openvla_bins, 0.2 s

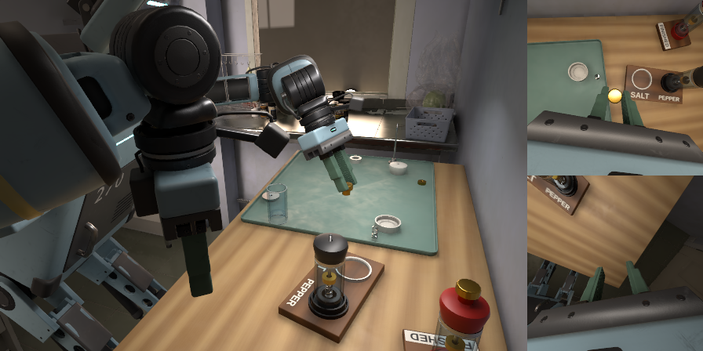R -68 95 362, 5 91 40, 29 37 -88, 39. L 165 14 703, 42 91 4, -67 34 -67, 24. Base. Camera 1272, -5 -91 -41

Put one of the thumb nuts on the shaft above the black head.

128 128 128 128 128 128 90 111 134 91 128 128 128 41 128 128 128
